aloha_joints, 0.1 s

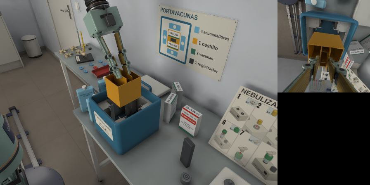R joints 15 23 123 -52 38 -62, 607 -323 340, 1 -50 -86, 100 1 0, 29. Torso joints 165. Camera 251 -875 712, 50 63 -59, 77 -63 -2
[0.260, 0.396, 2.146, -0.911, 0.660, -1.084, 0.17, 0.165]

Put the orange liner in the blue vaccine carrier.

[0.265, 0.426, 2.158, -0.940, 0.629, -1.048, 0.14, 0.165]
